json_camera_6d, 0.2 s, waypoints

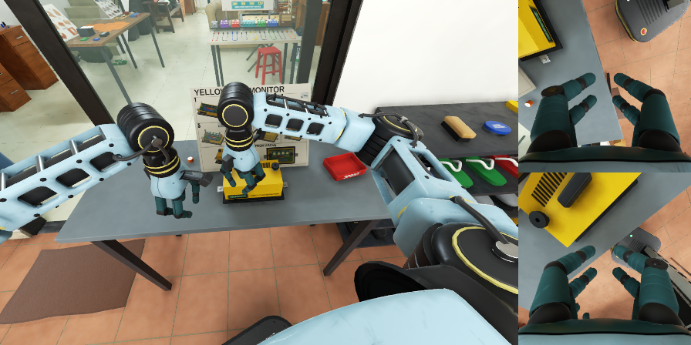R -42 26 527, 0 68 74, 81 43 -40, 24, tips 19 -20 131, 19 20 131, -19 20 131, -19 -20 131. L -181 79 479, 0 67 74, -20 73 -66, 23, tips 19 20 131, 19 -20 131, -19 -20 131, -19 20 131. Base. Head -27 47. Camera 562, 0 -68 -74
{"right": {"position": [-0.042, 0.026, 0.527], "rotation": [0.589, -0.596, 0.546, 0.808, 0.435, -0.398], "gripper": 0.024, "thumb": [0.019, -0.020, 0.131], "index": [0.019, 0.020, 0.131], "middle": [-0.019, 0.020, 0.131], "ring": [-0.019, -0.020, 0.131]}, "left": {"position": [-0.181, 0.079, 0.479], "rotation": [0.980, 0.149, -0.134, -0.200, 0.727, -0.657], "gripper": 0.023, "thumb": [0.019, 0.020, 0.131], "index": [0.019, -0.020, 0.131], "middle": [-0.019, -0.020, 0.131], "ring": [-0.019, 0.020, 0.131]}, "base": [0.000, 0.000, 0.000], "head": [-0.477, 0.829]}

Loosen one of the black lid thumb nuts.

{"right": {"position": [-0.044, 0.025, 0.531], "rotation": [0.589, -0.594, 0.547, 0.808, 0.432, -0.401], "gripper": 0.024, "thumb": [0.019, -0.020, 0.131], "index": [0.019, 0.020, 0.131], "middle": [-0.019, 0.020, 0.131], "ring": [-0.019, -0.020, 0.131]}, "left": {"position": [-0.183, 0.078, 0.482], "rotation": [0.980, 0.147, -0.136, -0.200, 0.724, -0.660], "gripper": 0.024, "thumb": [0.019, 0.020, 0.131], "index": [0.019, -0.021, 0.131], "middle": [-0.019, -0.021, 0.131], "ring": [-0.019, 0.020, 0.131]}, "base": [0.029, 0.008, -0.074], "head": [-0.477, 0.829]}
